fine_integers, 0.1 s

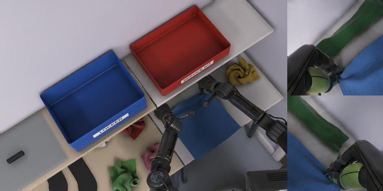R 636 -206 23, 8 1 -100, 99 12 8, 0, tips 15 43 124, 23 50 125, 5 51 127, -13 47 122, -28 49 109. L 636 20 23, 7 -1 -100, -99 14 -7, 0, tips 15 -47 123, 24 -54 127, 5 -50 126, -13 -47 122, -27 -49 109. Base. Camera 51 321 1932, 36 -13 -92, -55 -83 -10
63610,-20554,2280,20421,23156,869,0,1453,4345,12406,2268,4977,12547,541,5140,12736,-1295,4692,12205,-2807,4938,10937,63565,1960,2260,-20278,23366,-806,0,1482,-4691,12328,2403,-5404,12667,535,-4963,12617,-1265,-4716,12172,-2709,-4885,10888,0,0,0

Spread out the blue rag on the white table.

63555,-20524,2312,20424,23159,864,0,1817,7112,10967,1911,3398,11805,497,4015,12075,-1295,4686,12205,-2794,4966,10935,63492,1914,2377,-20276,23362,-798,0,1817,-7137,11073,1890,-3441,11829,511,-4027,12105,-1262,-4756,12168,-2700,-4882,10888,2,-1,0
